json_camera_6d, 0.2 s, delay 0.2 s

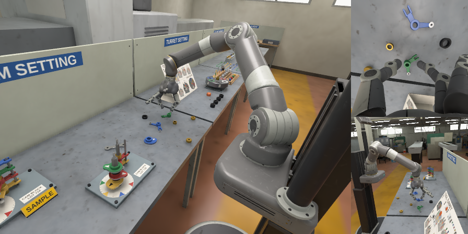R -52 -64 1189, -13 86 50, -94 -26 20, 39, tips 0 -32 176, 30 122 159, 0 30 178, -30 123 159. Base. Camera 1482, 9 -86 -50
{"arm": {"position": [-0.052, -0.064, 1.189], "rotation": [-0.305, 0.447, -0.841, -0.944, -0.260, 0.205], "gripper": 0.039, "thumb": [0.000, -0.032, 0.176], "index": [0.030, 0.122, 0.159], "middle": [0.000, 0.030, 0.178], "ring": [-0.030, 0.123, 0.159]}, "base": [0.000, 0.000, 0.000]}

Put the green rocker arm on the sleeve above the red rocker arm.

{"arm": {"position": [-0.040, -0.064, 1.236], "rotation": [-0.264, 0.465, -0.845, -0.956, -0.241, 0.166], "gripper": 0.040, "thumb": [0.000, -0.033, 0.176], "index": [0.030, 0.126, 0.156], "middle": [0.000, 0.030, 0.178], "ring": [-0.030, 0.125, 0.156]}, "base": [0.000, 0.000, 0.000]}
